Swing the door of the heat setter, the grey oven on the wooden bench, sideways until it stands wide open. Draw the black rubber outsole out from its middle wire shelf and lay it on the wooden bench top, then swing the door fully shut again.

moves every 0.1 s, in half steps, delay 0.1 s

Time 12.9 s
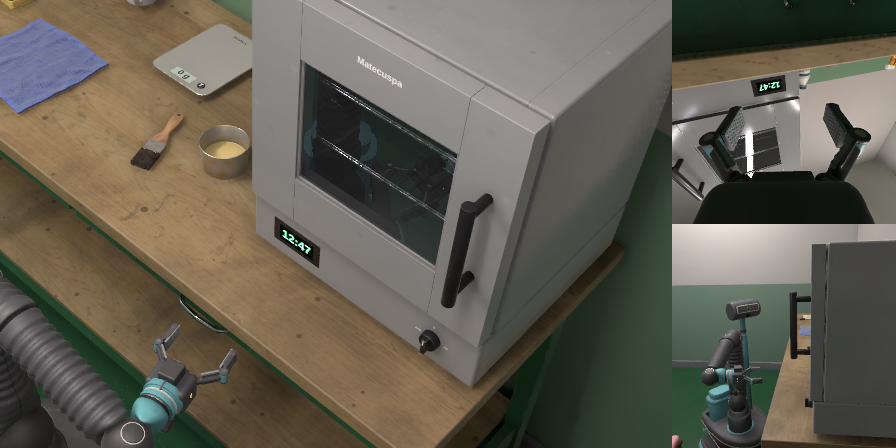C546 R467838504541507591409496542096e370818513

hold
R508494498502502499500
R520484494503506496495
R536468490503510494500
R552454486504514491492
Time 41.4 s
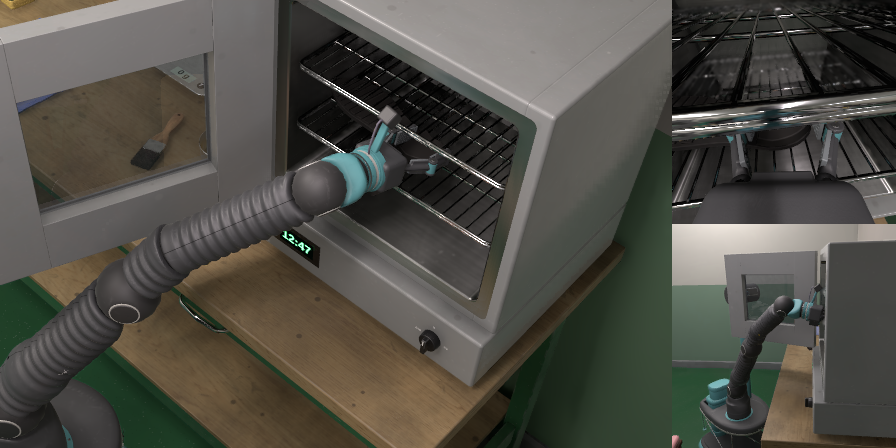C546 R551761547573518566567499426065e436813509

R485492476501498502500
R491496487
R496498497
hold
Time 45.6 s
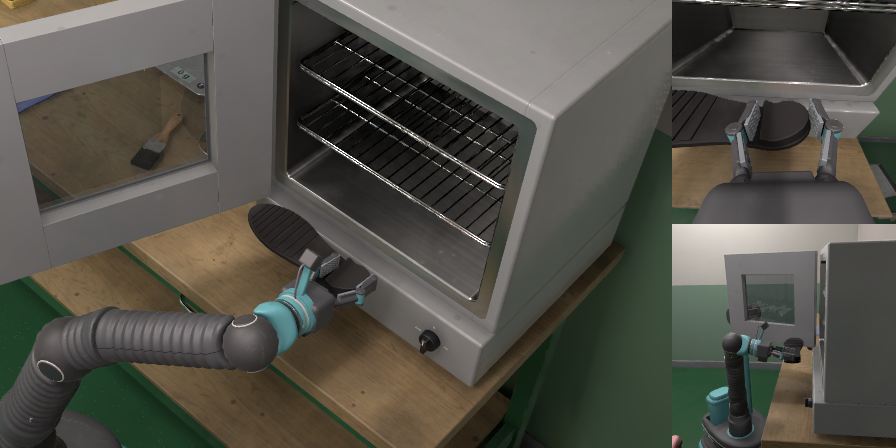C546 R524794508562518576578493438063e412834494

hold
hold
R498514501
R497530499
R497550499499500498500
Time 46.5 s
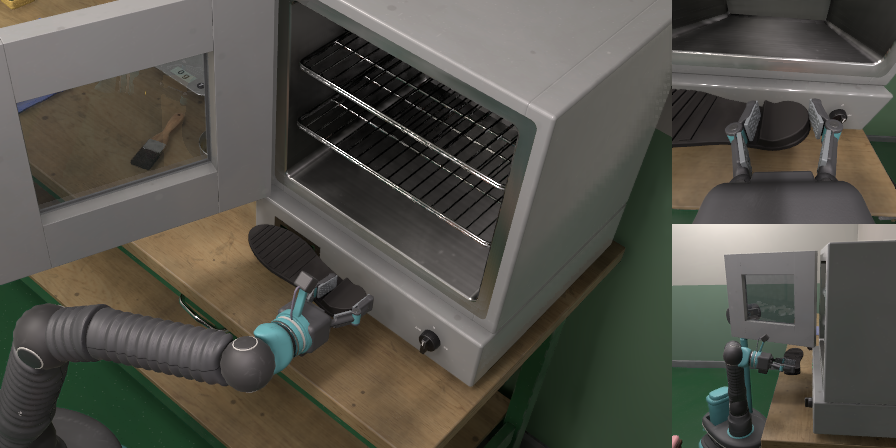C546 R524809507564517575577490437063e402830498

R497582499497502499500
R497572499497502499500
R497564499497502499500
R497548499
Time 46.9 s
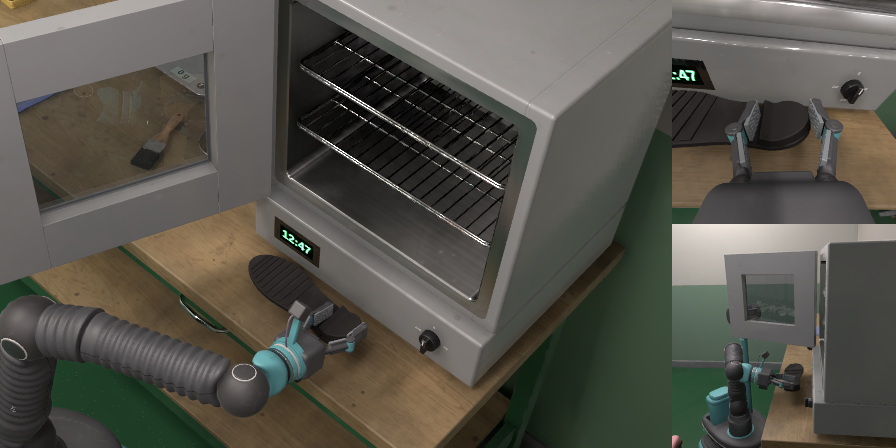C546 R523826507566517573575487435063e397829500

R498534501
R500526500
R500522500
R500512500500502500500
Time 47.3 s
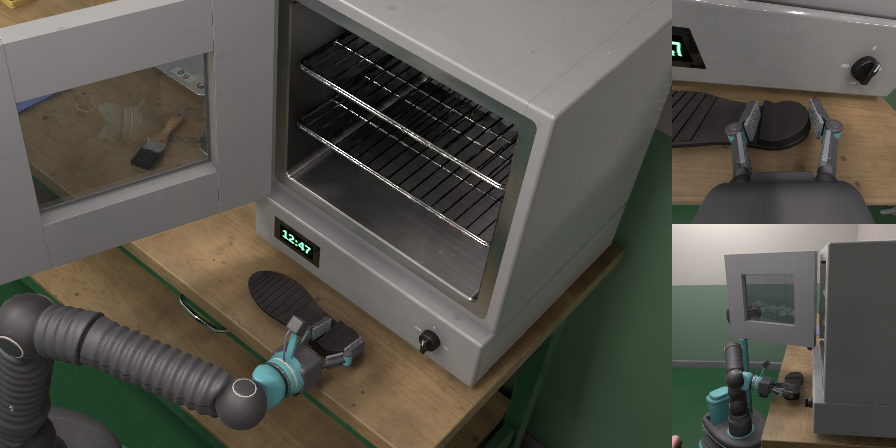C546 R523835507566518573575486435063e395828501

hold
hold
R500500500
hold
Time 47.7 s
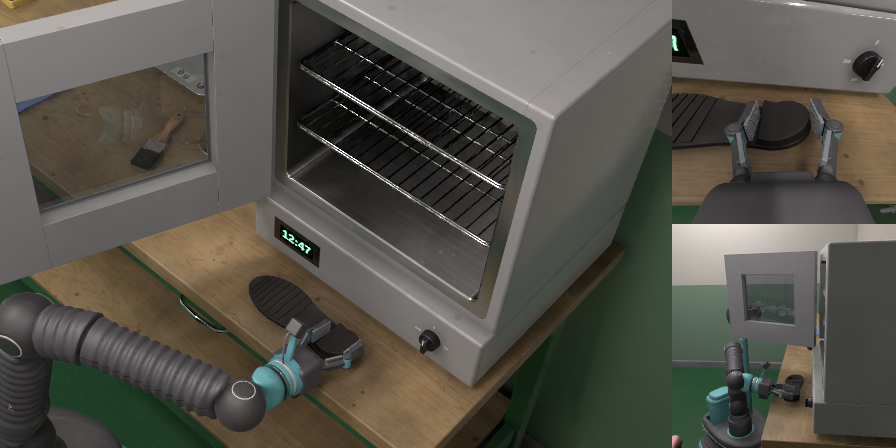C546 R523836507567517572574486434064e395828501

hold
hold
R500500500
hold
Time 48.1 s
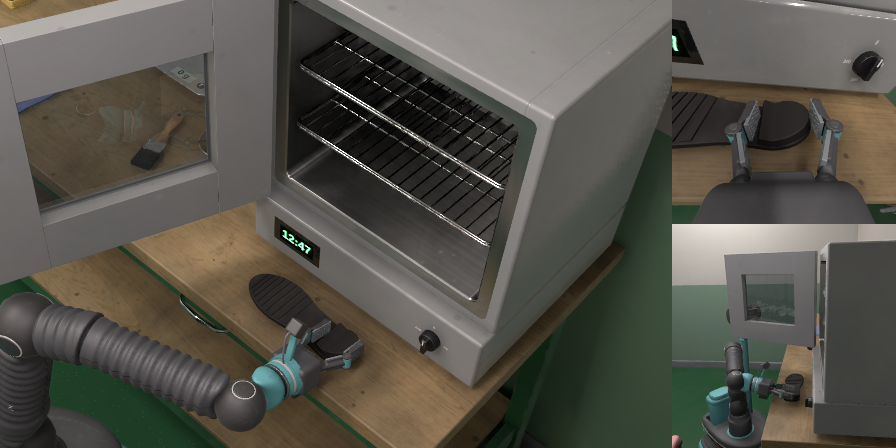C546 R523836507567518572574486434064e395828501

hold
hold
R500500500500500500510
R500500500500500500508
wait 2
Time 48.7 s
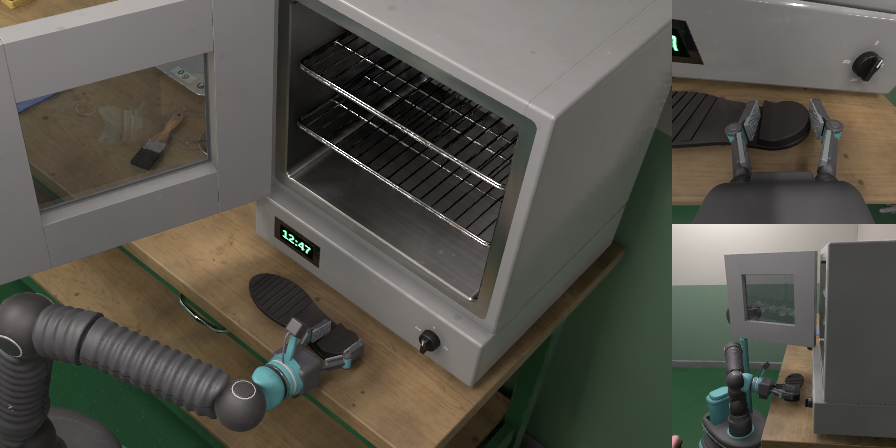C546 R523836507567518572574486435068e395828501

R500500500500500500518
hold
hold
hold
